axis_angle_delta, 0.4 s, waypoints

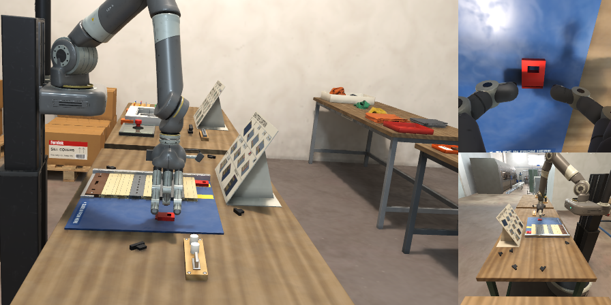R 353 -353 55, 0 -5 -100, -11 -99 5, 41, tips 0 -34 158, 30 125 157, 0 31 160, -30 123 159. Base. Camera 202 -1706 541, 23 95 -23, 97 -22 9

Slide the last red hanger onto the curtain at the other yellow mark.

position: 0.0 0.0 -4.5; rotation: -0.06 0.08 1.00 0.3; gripper: 4.1; thumb: 0.0 0.0 0.0; index: 0.0 -0.1 0.1; middle: 0.0 0.0 0.0; ring: 0.0 0.2 -0.2
base: 0.0 0.0 0.0
